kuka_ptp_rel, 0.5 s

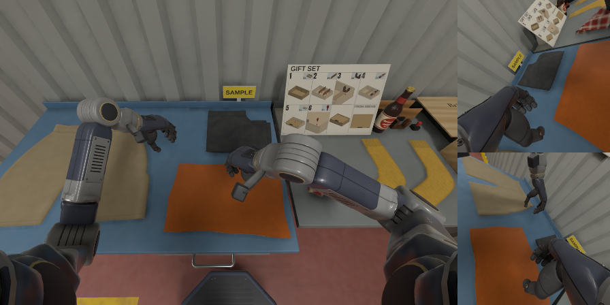R joints 38 54 -80 126 41 -87 34, 377 -31 1031, 0 0 -100, 78 63 0, 41, tips 15 19 124, 21 75 125, 4 76 125, -12 76 122, -27 78 109. L joints 42 41 -42 90 49 -87 -28, 538 219 990, -1 0 -100, -77 63 0, 41, tips 15 -19 124, 21 -75 125, 4 -76 125, -12 -76 122, -27 -78 109. Torso joints 654. Base. Head 0 53. Camera 108 1 1507, 61 0 -80, 0 -100 0

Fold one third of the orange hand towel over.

R: PTP_REL {A1 -12.75, A2 -1.07, A3 -3.78, A4 -9.29, A5 0.96, A6 10.49, A7 -9.72}
R: GRIP(41.8)
L: PTP_REL {A1 -1.55, A2 0.71, A3 -1.74, A4 -9.72, A5 9.16, A6 0.31, A7 -21.29}
L: GRIP(41.8)
